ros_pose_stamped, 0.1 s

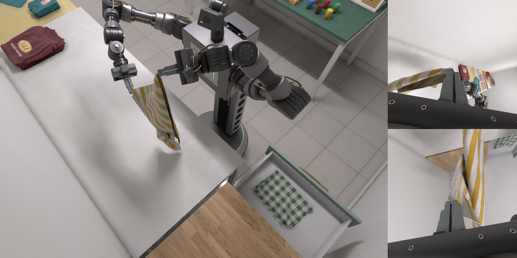R 530 -59 1244, 27 89 -36, -96 23 -16, 2. L 469 161 1513, 64 -67 -38, -31 -68 66, 2. Base. Camera 757 710 2197, -29 -39 -88, -77 64 -3
right_pose: {position: {x: 0.5298, y: -0.0595, z: 1.2438}, orientation: {x: -0.546, y: 0.617, z: 0.298, w: 0.482}}
right_gripper: {position: 0.0016}
left_pose: {position: {x: 0.4695, y: 0.1615, z: 1.5128}, orientation: {x: 0.832, y: -0.004, z: 0.384, w: 0.401}}
left_gripper: {position: 0.0017}
base: {forward: 0.0000, left: 0.0000, turn_left: 0.000}

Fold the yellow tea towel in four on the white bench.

right_pose: {position: {x: 0.5202, y: -0.0825, z: 1.2645}, orientation: {x: -0.564, y: 0.616, z: 0.281, w: 0.472}}
right_gripper: {position: 0.0007}
left_pose: {position: {x: 0.4626, y: 0.1686, z: 1.5075}, orientation: {x: 0.838, y: -0.077, z: 0.395, w: 0.369}}
left_gripper: {position: 0.0000}
